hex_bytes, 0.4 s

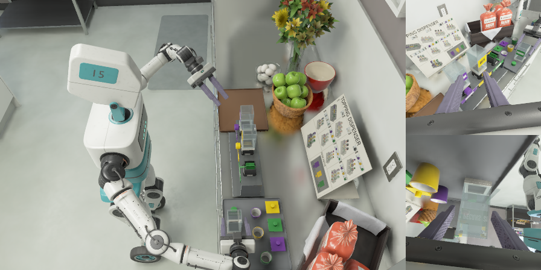R 83 1291 529, -1 51 86, -100 0 -1, 85. L 45 1038 996, 62 58 -53, -65 0 -76, 45. Base. Camera 2283, -3 79 61, 100 4 0

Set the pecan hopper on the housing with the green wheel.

80180280480694F7F156E800800800800800800A6F800800800
